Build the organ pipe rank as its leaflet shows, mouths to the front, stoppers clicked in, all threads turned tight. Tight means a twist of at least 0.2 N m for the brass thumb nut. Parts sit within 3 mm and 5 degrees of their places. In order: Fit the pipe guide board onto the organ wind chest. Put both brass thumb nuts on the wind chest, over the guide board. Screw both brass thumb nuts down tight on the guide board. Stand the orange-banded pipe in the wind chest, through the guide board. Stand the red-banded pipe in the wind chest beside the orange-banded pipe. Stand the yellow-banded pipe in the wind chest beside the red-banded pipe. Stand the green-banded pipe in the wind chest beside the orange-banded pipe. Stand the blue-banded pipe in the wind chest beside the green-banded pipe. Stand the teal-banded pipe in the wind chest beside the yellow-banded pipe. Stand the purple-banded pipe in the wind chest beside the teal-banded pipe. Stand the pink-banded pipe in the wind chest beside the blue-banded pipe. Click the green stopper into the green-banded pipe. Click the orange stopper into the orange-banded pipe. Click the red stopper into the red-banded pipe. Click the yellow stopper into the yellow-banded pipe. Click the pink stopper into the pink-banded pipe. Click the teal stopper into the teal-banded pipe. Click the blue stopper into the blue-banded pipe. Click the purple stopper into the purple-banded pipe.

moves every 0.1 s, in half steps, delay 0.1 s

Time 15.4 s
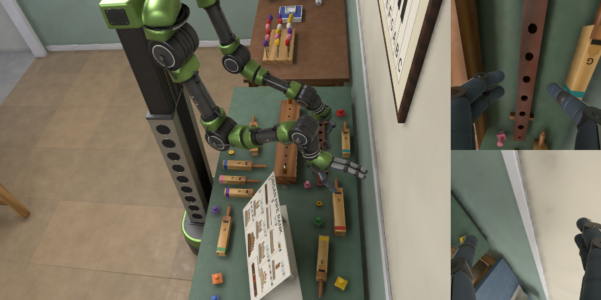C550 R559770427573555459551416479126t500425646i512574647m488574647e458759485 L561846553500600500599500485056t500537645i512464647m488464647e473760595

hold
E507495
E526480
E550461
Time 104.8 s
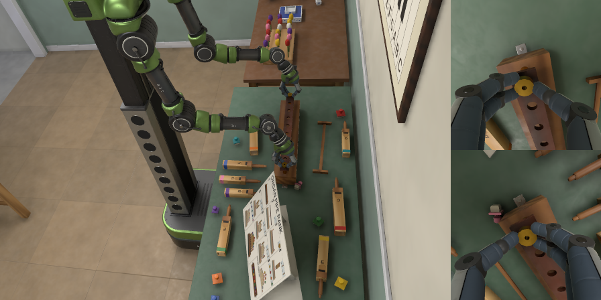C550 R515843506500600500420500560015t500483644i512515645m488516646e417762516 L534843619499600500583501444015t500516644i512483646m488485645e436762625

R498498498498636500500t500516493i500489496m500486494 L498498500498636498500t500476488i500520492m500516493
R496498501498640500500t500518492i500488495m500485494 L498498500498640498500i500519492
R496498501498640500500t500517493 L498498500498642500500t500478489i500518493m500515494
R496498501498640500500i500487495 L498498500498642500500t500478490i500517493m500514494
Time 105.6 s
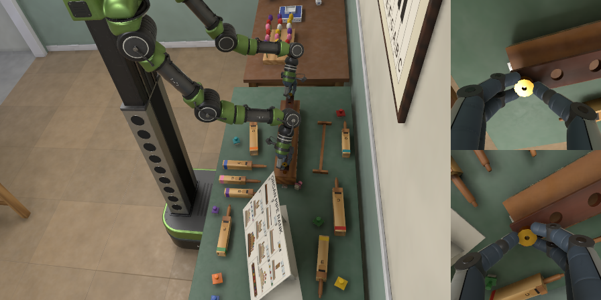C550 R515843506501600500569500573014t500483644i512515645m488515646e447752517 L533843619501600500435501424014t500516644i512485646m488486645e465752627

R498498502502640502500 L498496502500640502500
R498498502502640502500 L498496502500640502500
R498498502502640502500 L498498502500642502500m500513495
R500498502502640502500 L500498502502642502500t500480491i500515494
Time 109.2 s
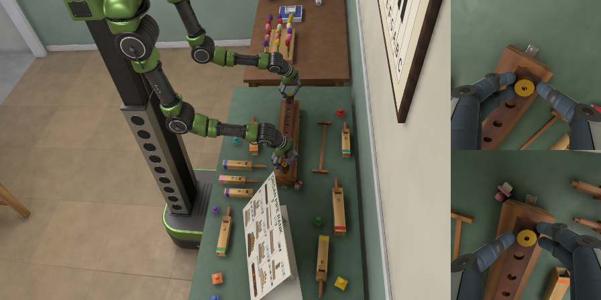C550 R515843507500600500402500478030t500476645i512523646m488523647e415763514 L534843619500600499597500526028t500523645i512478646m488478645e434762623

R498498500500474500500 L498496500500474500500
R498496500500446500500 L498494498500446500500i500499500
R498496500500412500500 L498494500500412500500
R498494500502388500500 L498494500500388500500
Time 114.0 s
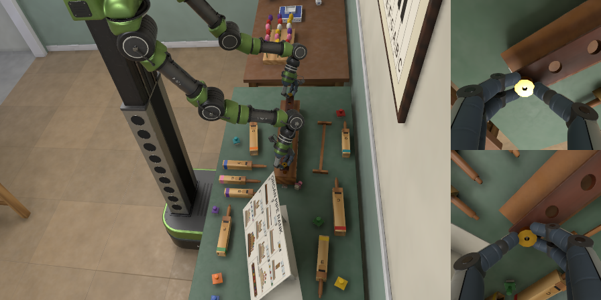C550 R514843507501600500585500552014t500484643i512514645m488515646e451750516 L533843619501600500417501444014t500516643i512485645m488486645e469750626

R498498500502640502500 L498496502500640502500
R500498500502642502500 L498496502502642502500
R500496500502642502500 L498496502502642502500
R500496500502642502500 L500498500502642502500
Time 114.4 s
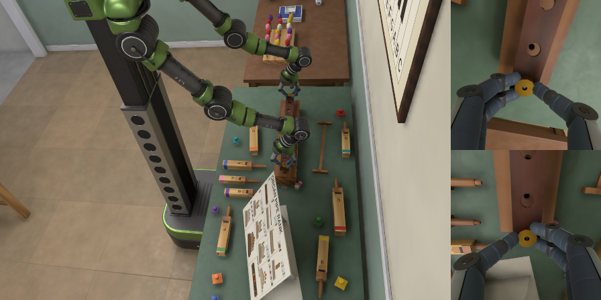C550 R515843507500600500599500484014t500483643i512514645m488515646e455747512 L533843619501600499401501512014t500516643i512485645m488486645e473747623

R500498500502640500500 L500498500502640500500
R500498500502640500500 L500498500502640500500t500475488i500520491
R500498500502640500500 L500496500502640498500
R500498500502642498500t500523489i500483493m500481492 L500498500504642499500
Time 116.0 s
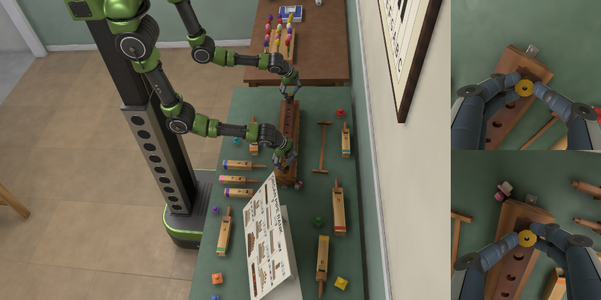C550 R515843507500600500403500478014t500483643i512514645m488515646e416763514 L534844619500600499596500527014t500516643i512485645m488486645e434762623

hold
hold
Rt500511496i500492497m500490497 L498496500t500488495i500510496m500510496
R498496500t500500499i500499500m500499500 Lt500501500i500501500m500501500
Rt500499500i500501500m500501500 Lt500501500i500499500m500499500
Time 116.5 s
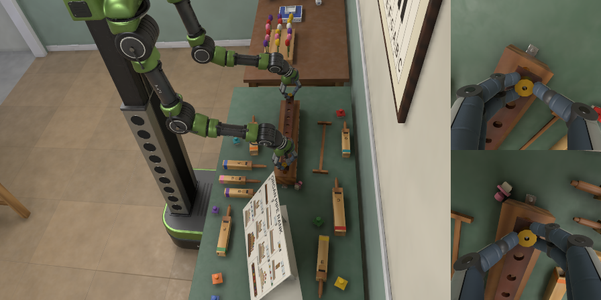C550 R515843507500600500402500478015t500483644i512514646m488516646e416762514 L534843619500600499597500526015t500517643i512484645m488486645e434762623

Rt500498500i500503500m500502500 Lt500502500i500498500m500498500
Rt500497500i500504500m500503500 Lt500503500i500497500m500497500
Lt500502500
Rm500502500
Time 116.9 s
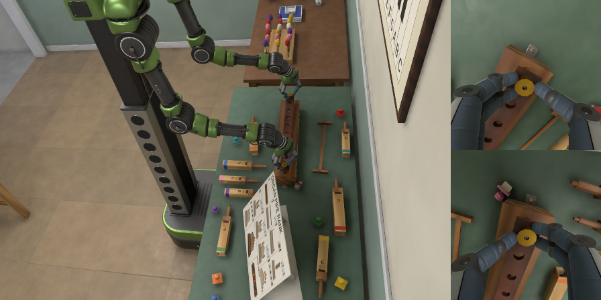C550 R515843507500600500402500478022t500479644i512517646m488519646e416763514 L534843619500600499597500526021t500520644i512481646m488483646e434762623

Ri500504500m500503500 Lt500499500
R498498500500488500500t500499501i500504500m500503500 L498498500500488500500
R498498500500468500500t500498501i500504500m500503500 L498498500500468500500
R498496500500436500500 L498496500500436500500
R498496500500402500500 L496496501500402500500t500502500i500498500m500497500
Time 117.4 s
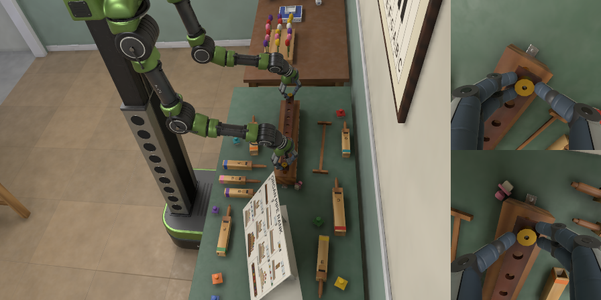C550 R515843507500600500405500468028t500477645i512522646m488522646e417762513 L534843619500600499593500536022t500520644i512480646m488482646e435762623

R498496500500378500500 L498494500502378500500
R500496502502366498500 L498496500502366500500
R500496500502364500500 L500496500502364500500t500501501m500498500
R498496500502364500500t500499500 L498498502502364500500t500502501i500499500m500498500
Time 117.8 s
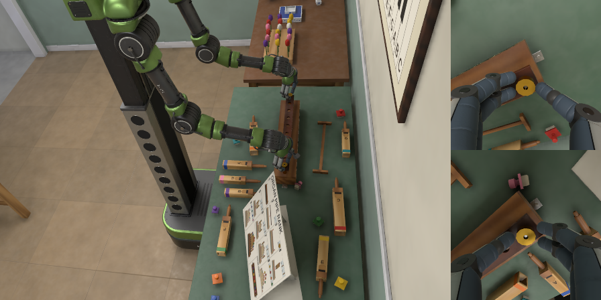C550 R515843507500600499439499421029t500476645i512523646m488523646e423761511 L533843619500600499558501581026t500522644i512479646m488479646e442761621

R498496500502364502500 L498496502502364502500t500502501
R496496501502362502500 L496496501500362502500t500502501i500499501m500498501
R496496501500362502500 L496496501500362502500i500499501
R494498501500362502500 L496498499498362502500
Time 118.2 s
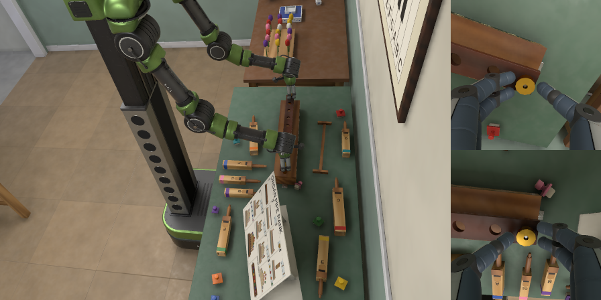C550 R515843507501600500513500401030t500476645i512523646m488523646e438756508 L534843620501600500483500598029t500523645i512478646m488478646e456756618

R496498501498362502500 L496498499498362502500
R496496501498362502500 L496496501498362502500
R496496501498362502500 L494496501498362502500
R494496501498364502500 L496496499498364502500
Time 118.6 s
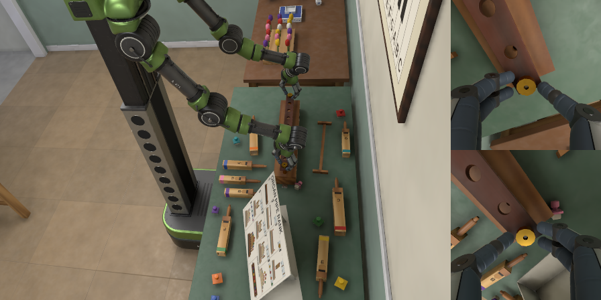C550 R515843507501600501586500449030t500476645i512523646m488523646e453748509 L533843619501600501412500547031t500524645i512477647m488476647e472748620

R494496499496364503500 L496498499498364500500
R496496499496364501500 L498496498498362500500
R496498499498362500500 L496498499496362501500
R498498498498362500500 L496496499496362501500
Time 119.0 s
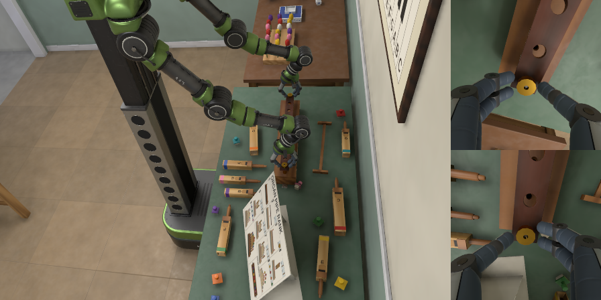C550 R515843507500600501599500516030t500476645i512523646m488523646e454748513 L533843619500600502402501480031t500524645i512477647m488476647e473747623

R498498498498362500500 L498498498498364498500
R498498498498362500500 L498498498498362498500
R498498498498362498500 L498498498498362498500
R498498498498362498500 L498498498498362498500
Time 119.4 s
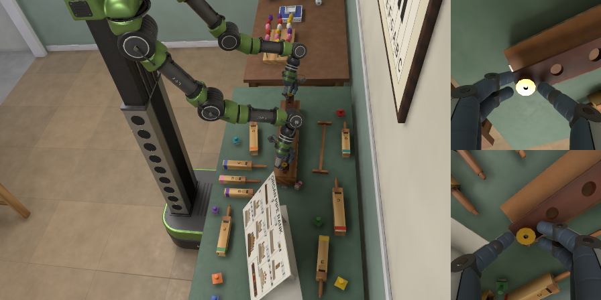C550 R515843507499600501557500582030t500476645i512523646m488523646e445753517 L533843619499600501446501416031t500524645i512477647m488476647e463753628

R498498498498364498500 L500498498500362498500
R500498498500364498500 L500498498500362498500
R500500500500364498500 L500498500500362498500
R500500500499362496500 L500498500499364496500
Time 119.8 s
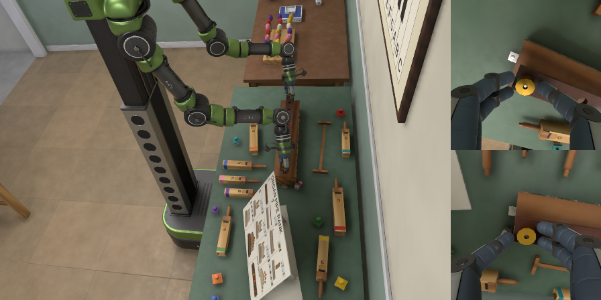C550 R515842507498600500481500598030t500476645i512523646m488523646e430759518 L533843619498600500523501403031t500524645i512477647m488476647e449759628

R500500500499374496500t500507500i500496500m500495500 L500498500501376496500t500495500i500506500m500505500
R500502500501396496500t500509500 L500502500501396496500
R502502500501428496500t500503500 L502502500501428496500t500495500i500506500m500505500
Ri500496500m500495500 L502502500499460496500t500495500i500505500m500505500
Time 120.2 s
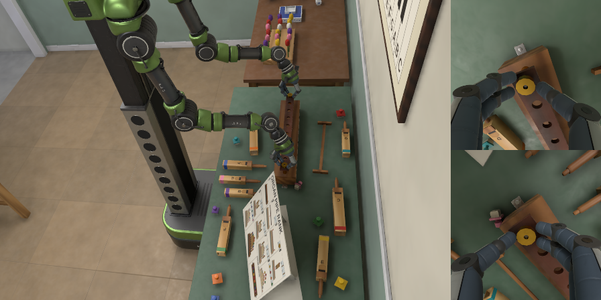C550 R515843507499600499420500560023t500480645i512521646m488520646e419762516 L533843619498600499582501443024t500521646i512480647m488479647e437762625

Rt500498500i500496500m500495500 Lt500499500i500502500m500501500
R498500500500496498500m500501500 Lt500491497i500509497m500507498
R498500500500520498500t500504499m500496499 L498500500502522500500t500485493i500514494m500512495
R498500498500558500500t500516494i500489496m500487495 L498500498502560500500t500481491i500516493m500514494
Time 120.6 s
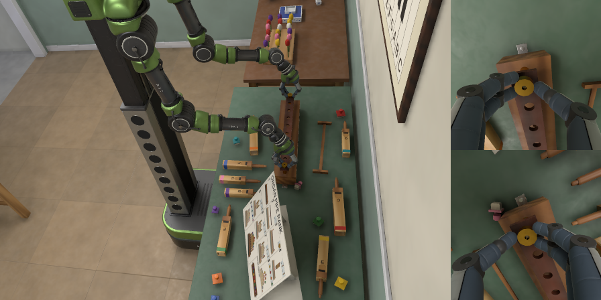C550 R515843507500600499411500546021t500480645i512517646m488518647e417762516 L534843619500600499591500459019t500518645i512483647m488483647e435762625

R498500498502596500500t500527487i500480492m500478491 L498500498502596500500t500483492m500512495
R498500498500620500500t500529485i500478490m500476489 L496498499500618500500t500480490i500516493m500514494
R498498500500628500500t500528485m500476489 L496498501498628500500i500517493
R498498500498630500500i500479490 L496498501498630500500t500479489i500518492m500516493
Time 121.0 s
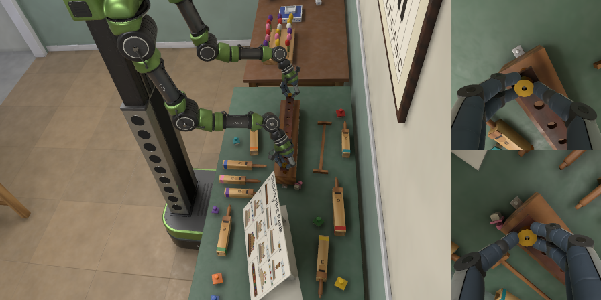C550 R515843506500600500439500579014t500484644i512514645m488515646e422761517 L534844619499600501565501424014t500516644i512485646m488485645e440761626

R498498500498630500500 L496498501498632500500t500476487i500521491m500518492
R496498501498630500500 L496498501498630500500t500473486i500523490m500521491
R496498501498630500500 L496498501498630502500
R498498500500630502500 L498496500500630502500
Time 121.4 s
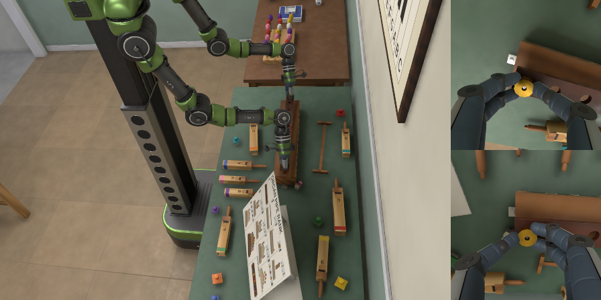C550 R515844506500600500519500598013t500484643i512514645m488514646e439756518 L533844619500600500485500401013t500516644i512485646m488485645e457756628

R498498500500630502500 L498496502500630502500i500522490
R498498500500630502500 L498496502500630502500
R498498502500630502500 L498496502500630502500
R498498502502630502500 L498498502500632502500
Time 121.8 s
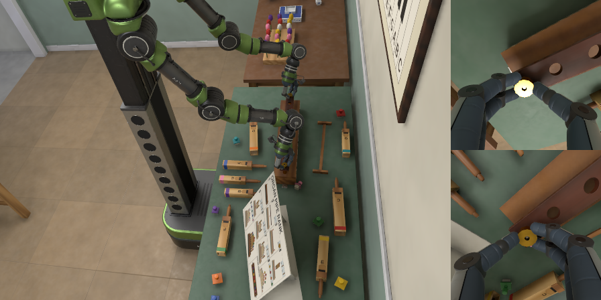C550 R515844506500600499581500558013t500484643i512514645m488514646e452749516 L533844619501600500421500438013t500516644i512485646m488485645e470749626

R498498502502632500500 L498498502502632502500
R498498502502632500500 L498496502502630502500
R498498502502632500500 L500496502502630500500
R500498502504630499500 L500496502502630500500
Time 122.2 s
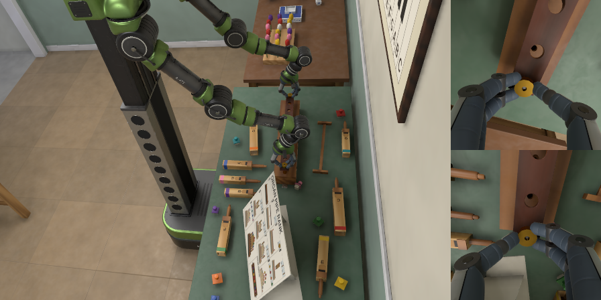C550 R514844507500600499599500486013t500484644i512514645m488514646e456747511 L533844619500600500400500509013t500516644i512485646m488485645e474747621

R500498502504624499500 L500496502502624500500
R500496500504610499500 L500496502502610500500
R500498500502596500500 L500496500502598500500
R500498500502588500500 L500498500504590499500
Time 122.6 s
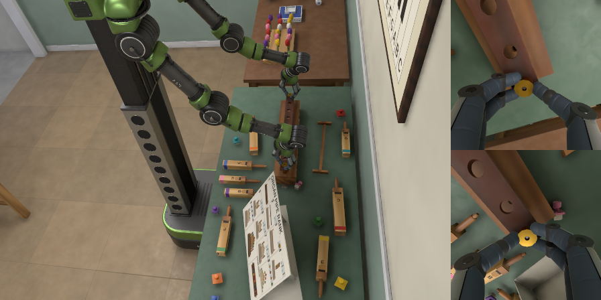C550 R515844507500600500572500431013t500484644i512514645m488514646e451750508 L533844620500600499424500566013t500516644i512485646m488485645e469750618

R500498500502586498500 L500496500504586497500
R500498500502584498500 L500496500502584498500
R500496500502584498500 L500496500502584498500
R500498500500584498500 L500496500502584498500
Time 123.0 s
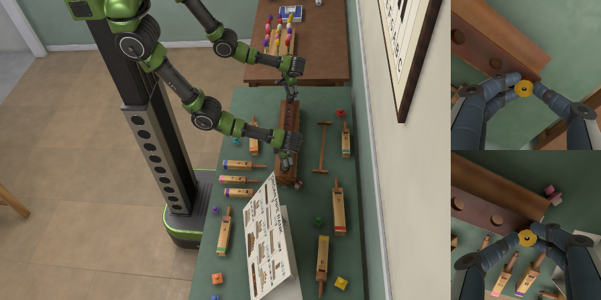C550 R515844507500600500524500403013t500484643i512514645m488514646e440755507 L533844620500600500471500596013t500516644i512485646m488485645e458755618

R500498500500584500500 L500496498502586498500
R498496500500584500500 L500496498502586498500
R498496500502572498500 L500496498502574498500
R498498500502548498500 L498496498502548498500
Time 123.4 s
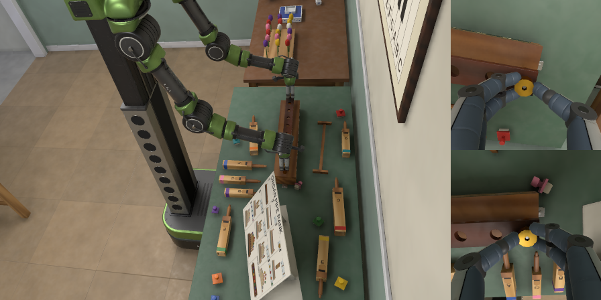C550 R515844507499600500482500402013t500484643i512513645m488515646e433758508 L534844620500600500514500599013t500516644i512485646m488486645e451758618

hold
Lt500474486m500518491
hold
Rt500526486i500481491m500475488
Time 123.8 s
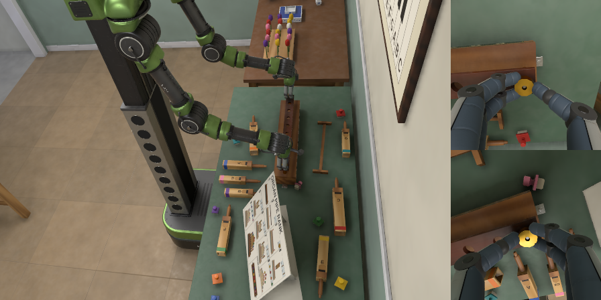C550 R515844507500600500462501407013t500484643i512513645m488516646e429759509 L534844620500600500533500594013t500516644i512485646m488487645e447759619

hold
hold
R494498499
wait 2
R494498501500528500500
R494498501500552500500
R494498501500574500500
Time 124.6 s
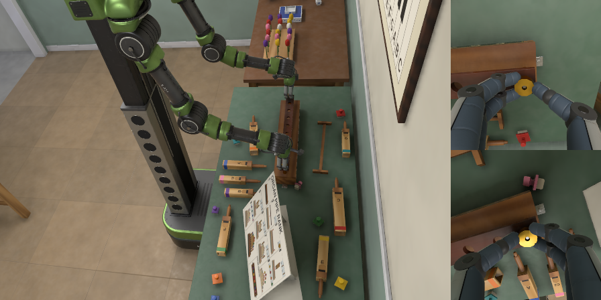C550 R515844507500600500460500408013t500484643i512513645m488515646e428760510 L534844620500600500533500594013t500516644i512485646m488487645e447759619

R494498501500576500500
R494498501502556498500
R494498501502532498500
Ri500483492m500472486
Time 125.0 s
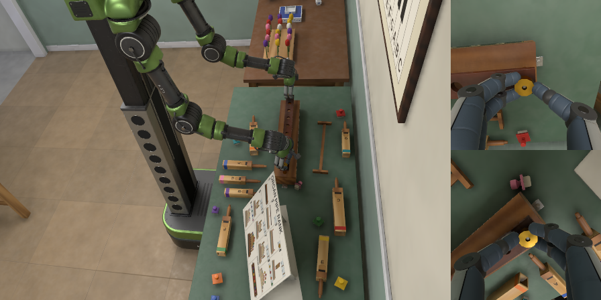C550 R516844507500600500429500430013t500484643i512511645m488517646e422761512 L534844620500600500533500594013t500516644i512485646m488487645e447759619

Rt500526487i500485493
Li500523489m500518492
hold
R491498506500510500500
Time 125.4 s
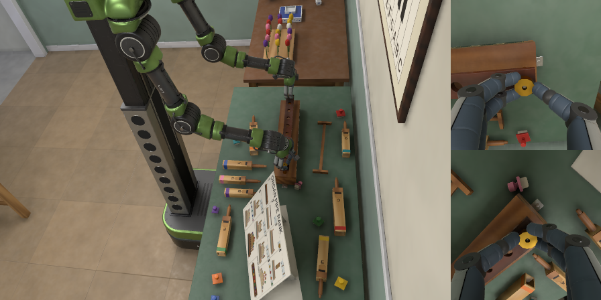C550 R516844506501600500425501434012t500484643i512510644m488517646e421762512 L534844620500600500533500594013t500516644i512485646m488487645e447759619

R491498506500528500500i500487493
R491498506500546500500
R491498506500554500500
R491498506502558500500t500524488i500489495
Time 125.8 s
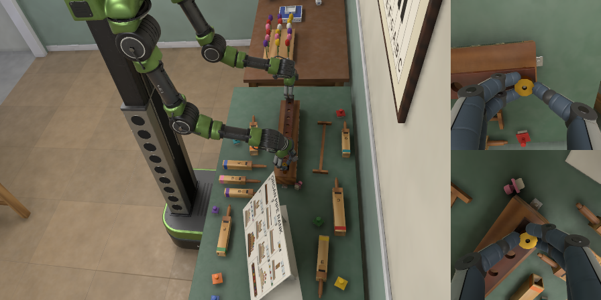C550 R516844506501600500415501447011t500485643i512508644m488518646e419762512 L534844620500600500533500594013t500516644i512485646m488487645e447760619

R491498508502558500500
R491498508502550500500i500493496
R491498510500532500500i500495497
Ri500491495m500474490
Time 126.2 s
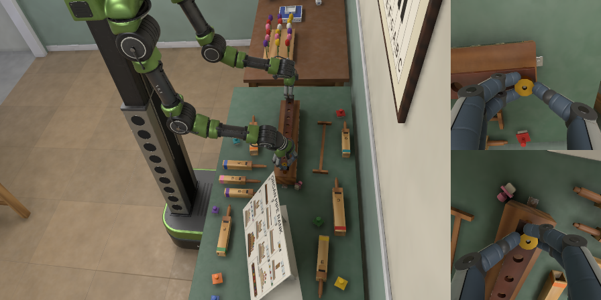C550 R516844506501600500404501474010t500485643i512505643m488519647e416762514 L534844620500600501533499594013t500516644i512485646m488487645e447760619

hold
Rm500473489
Rt500523488i500497498
Rt500517492i500499499m500479492 Lt500480490i500518492m500513494
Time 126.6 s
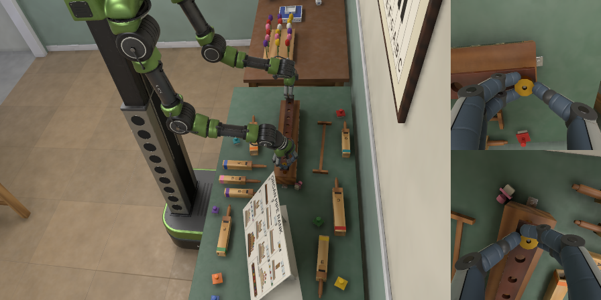C550 R516843506501600499403501477009t500485643i512502641m488520647e415763514 L534844620500600501533499594013t500516644i512485646m488487645e447759619

Rt500506498m500493498 Lt500493497i500506498m500505498
Rt500499500i500501500m500501500 Lt500501500i500499500m500499500
Rt500498500i500502500m500502500 Lt500502500i500498500m500498500
Rt500497500i500504501m500503500 Lt500502500i500497500m500496500
R491498510t500497500i500506501m500504500 Lt500502500i500496500m500496500
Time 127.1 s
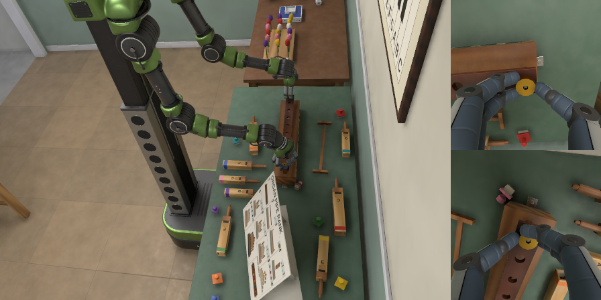C550 R516843506501600499403501477012t500482644i512501641m488522647e415763514 L534843619500600501534499594019t500520644i512483646m488485645e447760619

Rt500492501i500521504m500506499 Lt500506500i500493500m500491500
Rt500492501i500528505 Lt500507501i500494500m500491501
Rt500495501i500533506m500502499 Li500495500
Rt500498501i500534507m500499500 Lt500501501m500497501
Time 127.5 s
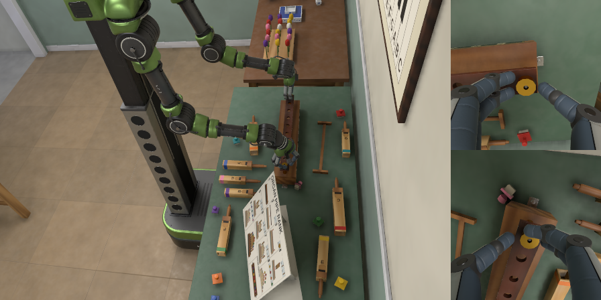C550 R516843506502600499403501478028t500475645i512512641m488527646e415762514 L534843619501600500534499594033t500527645i512476646m488476646e447760619

Ri500531506m500498500
Ri500502501 L498494502t500499500
Ri500490500 L500488500
Ri500487499m500499500 L500478500
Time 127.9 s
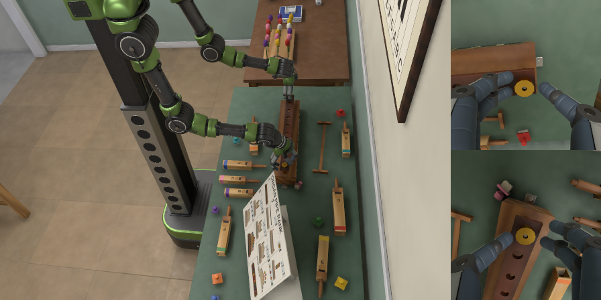C550 R515843507501600500403501478040t500474645i512536647m488526646e415763514 L533843620501600500534499594034t500526645i512475646m488475646e447760619

Ri500492500 L500470498
L498460500
Ri500498500 L498454500
L498464500
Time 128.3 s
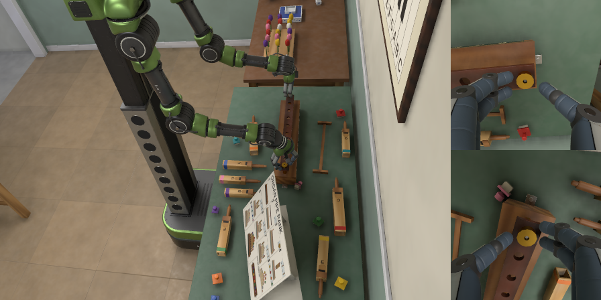C550 R515843507501600500402501478034t500474645i512526647m488525646e415763514 L534838620501600500534499594034t500526645i512475646m488475646e445760619

hold
R498494500
R498488500
R498478500
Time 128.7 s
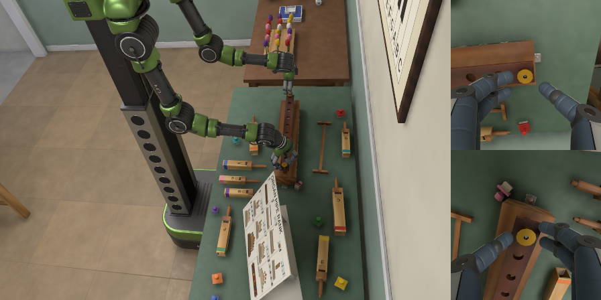C550 R515843507501600500402501478034t500474645i512525647m488525646e415763514 L534835619501600500534499594034t500526645i512475646m488475646e444760620

R498468500
R498460500
R496454503500496500500t500495500i500504500m500504500
R494462511494478501500t500488500i500512500m500512500
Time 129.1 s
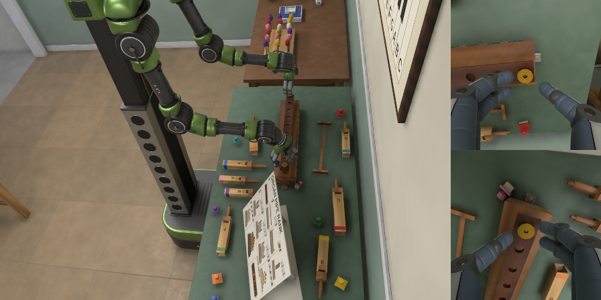C550 R515838507501600500402501478034t500474645i512525647m488525646e414763514 L534835619501600500534499594034t500526645i512475646m488475646e444760620

R489476522490454504500
R487488531487436504500
R487494533484428503500
R486498535484426503500
